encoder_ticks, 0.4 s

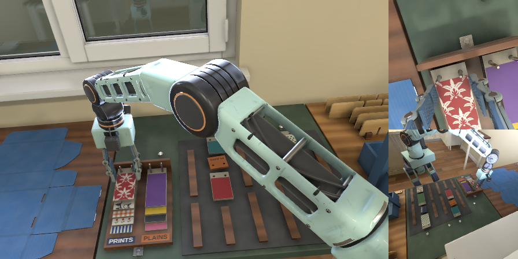R joints -24 62 -3 51 3 67 41, 647 260 65, 0 0 -100, -34 -94 0, 55. Torso joints 302. Camera -15 298 703, 73 -28 -62, -40 -91 -5
1777,2757,2019,2631,2080,2805,2516,55,302

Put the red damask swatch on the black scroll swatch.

1777,2762,2019,2630,2080,2803,2516,68,302
